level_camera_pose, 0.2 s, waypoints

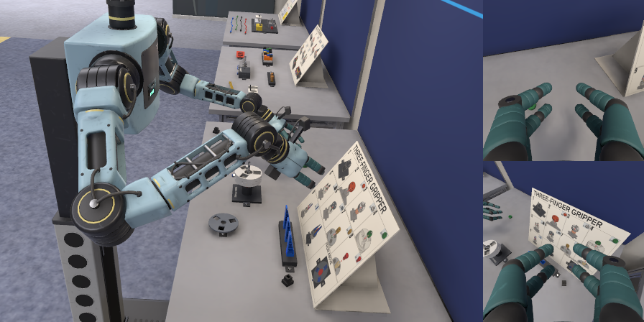R 180 498 822, 62 64 46, 60 0 -80, 27, tips 19 -22 131, 19 22 131, -19 21 131, -19 -22 131. L 238 707 1352, 77 59 -25, -31 0 -95, 34, tips 19 26 131, 19 -24 131, -19 -26 131, -19 26 131. Base. Camera 837, 3 50 87, 100 -6 0
R545624456562564546560500420027t500500500i500500500m500500500r500500500 L559677588577559475469500405034t500500500i500500500m500500500r500500500 B500500500

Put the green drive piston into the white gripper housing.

R545624455562564546560500420027 L570683601577562486482500402037t500501500i500498500r500501500
